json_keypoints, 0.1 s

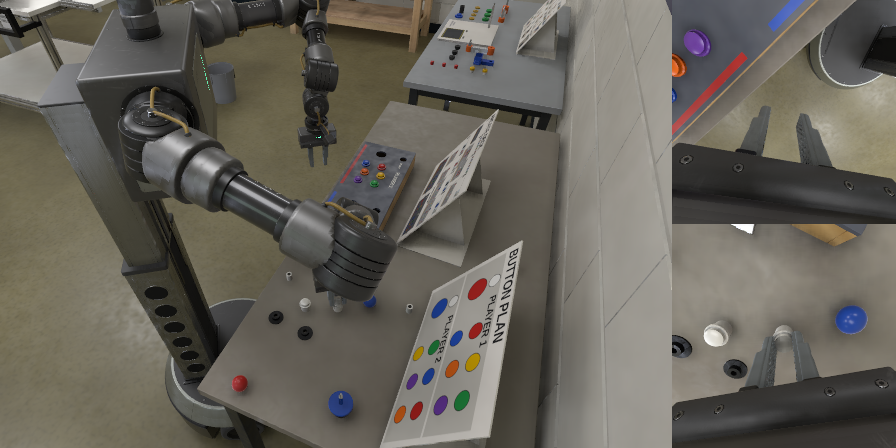R 365 -300 46, 0 0 -100, 100 0 0, 20. L 403 180 116, 0 1 -100, -100 -3 0, 32. Base. Camera 250 -889 907, 13 70 -70, 98 -20 -1
{"right": {"points": [365.1, -300.4, 166.0, 345.3, -299.9, 45.9, 385.5, -300.0, 46.0]}, "left": {"points": [402.7, 179.6, 236.5, 376.6, 179.3, 116.5, 428.6, 181.1, 116.5]}, "base": [0.0, 0.0, 0.000]}

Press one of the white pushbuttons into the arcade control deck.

{"right": {"points": [378.3, -280.2, 201.7, 368.4, -279.8, 81.7, 388.6, -279.8, 81.7]}, "left": {"points": [402.4, 180.1, 236.5, 376.7, 179.7, 116.4, 428.2, 181.4, 116.5]}}
